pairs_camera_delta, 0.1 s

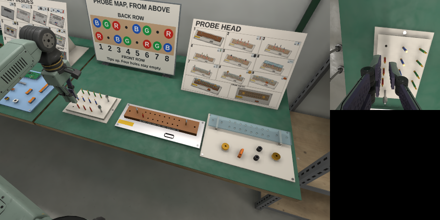R -366 -52 738, 1 63 77, 21 -76 62, 14. Base. Camera 621, -1 -63 -77

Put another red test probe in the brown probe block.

position x=-3 y=+8 z=+10 rotation rx=+0.2 ry=-0.3 rz=+0.2 grip=+1 | base forward=+0 left=+0 turn_left=+0.0
